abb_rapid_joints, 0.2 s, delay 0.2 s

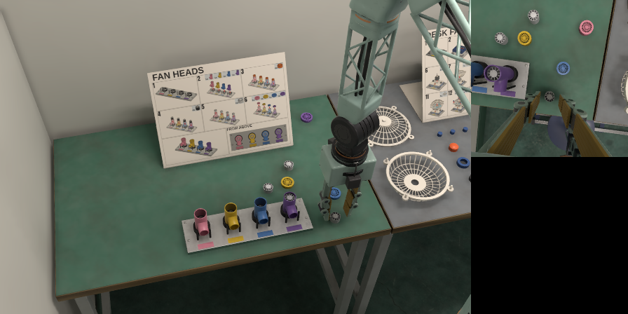R joints 61 46 135 0 -1 30, 289 -465 855, 0 0 -100, -100 0 0, 52. Torso joints 215. Base. Camera 758 382 2144, -14 -64 -75, -98 22 -1
MoveAbsJ [60.9,45.8,135.5,-0.2,-1.4,29.6], vmax, fine, tool0;
g_MoveTo 52.1;
Set_torso [215.2];
Set_base [0.0,0.0,0.0];

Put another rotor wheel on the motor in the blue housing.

MoveAbsJ [60.8,47.7,135.2,-0.2,-3.0,29.7], vmax, fine, tool0;
Set_base [0.1,0.0,0.0];
